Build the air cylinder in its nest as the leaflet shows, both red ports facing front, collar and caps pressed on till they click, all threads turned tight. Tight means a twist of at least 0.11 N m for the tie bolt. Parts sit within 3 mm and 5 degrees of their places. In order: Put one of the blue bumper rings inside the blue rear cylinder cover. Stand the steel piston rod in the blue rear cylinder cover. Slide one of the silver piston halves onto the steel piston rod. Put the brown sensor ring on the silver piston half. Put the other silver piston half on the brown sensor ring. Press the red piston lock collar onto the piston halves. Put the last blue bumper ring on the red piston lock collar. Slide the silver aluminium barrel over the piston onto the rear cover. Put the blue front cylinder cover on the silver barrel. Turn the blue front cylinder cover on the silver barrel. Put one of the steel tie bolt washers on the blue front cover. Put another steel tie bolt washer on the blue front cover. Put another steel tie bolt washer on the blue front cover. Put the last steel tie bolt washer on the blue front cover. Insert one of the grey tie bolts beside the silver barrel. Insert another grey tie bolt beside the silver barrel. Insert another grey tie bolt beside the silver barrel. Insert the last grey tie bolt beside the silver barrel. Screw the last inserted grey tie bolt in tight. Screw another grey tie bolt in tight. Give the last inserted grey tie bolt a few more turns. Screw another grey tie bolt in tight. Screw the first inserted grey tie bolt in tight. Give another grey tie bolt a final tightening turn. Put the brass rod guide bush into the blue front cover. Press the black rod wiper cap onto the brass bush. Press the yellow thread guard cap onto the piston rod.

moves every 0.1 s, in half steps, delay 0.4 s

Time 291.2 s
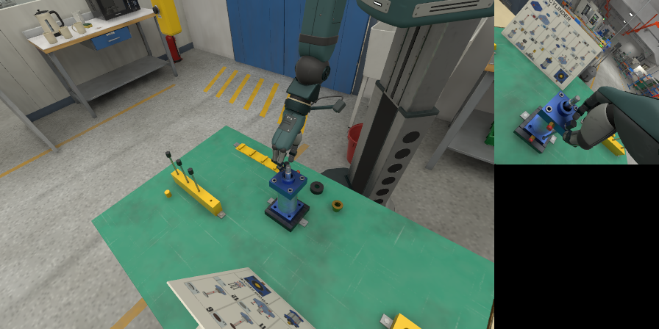C546 R517618358500600500432500427014t515527625i515568625m506544574e553482402

R424472509500512500500
R400498511500514500500
R390510513502516500500
R388510515500516500500
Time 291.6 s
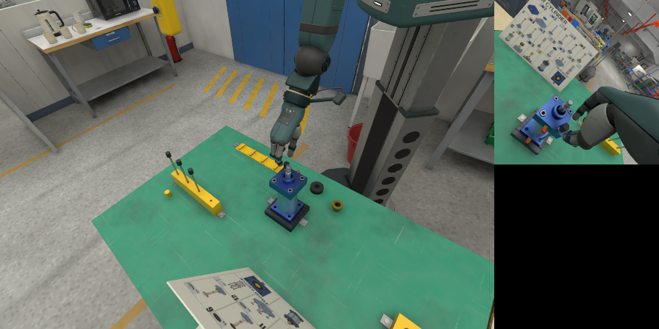C546 R516613358500600500431500428014t515527625i515568625m506543574e554477404

R388508517500514500500
R390510517500514502500
R388510515500512502500
R388510515500512502500
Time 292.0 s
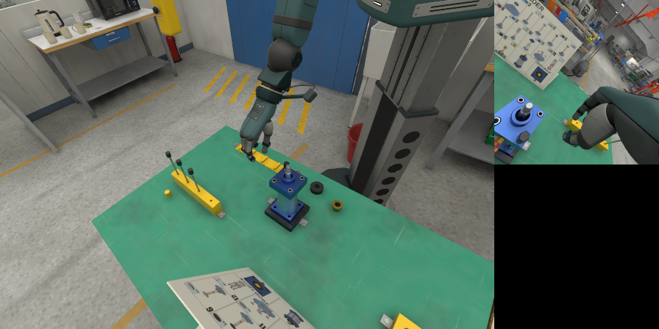C546 R499609359500600500425500434014t515527625i515568625m506543574e548479409

R390510515500512502500
R398510515500510502500
R420506511500508502500
R444504507498506502500
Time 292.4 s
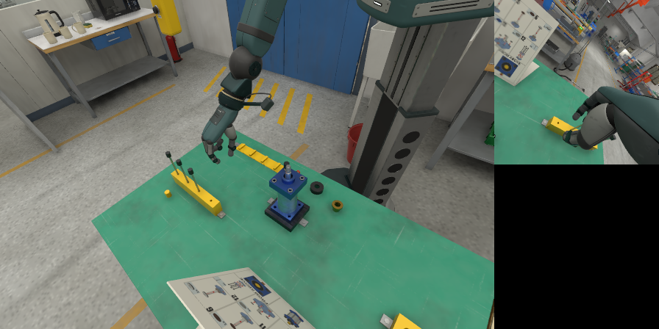C546 R475611362501600500418501443014t515527625i515568625m506543574e540490413

R470502506
hold
R498500502
hold
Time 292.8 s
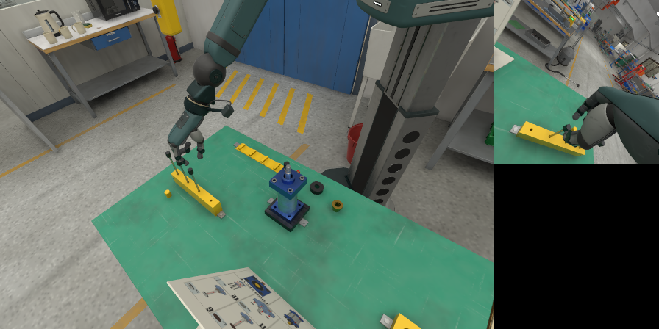C546 R451613364501600501414501450014t515527625i515568625m506543574e534506417

R500502500500500500500
R500516500
R498532500
R498540500
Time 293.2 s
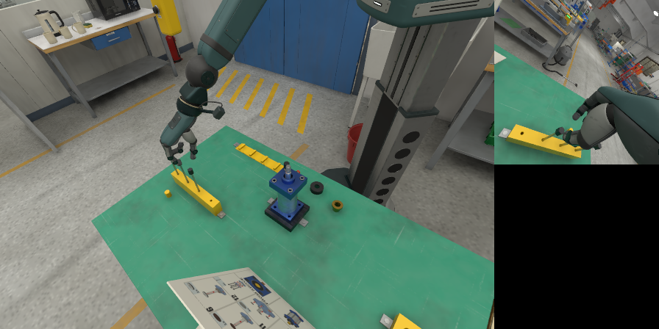C546 R447614365500600500413500451014t515527625i515568625m506543574e533509417

R498542500
R500534500
R502524500
R500512500
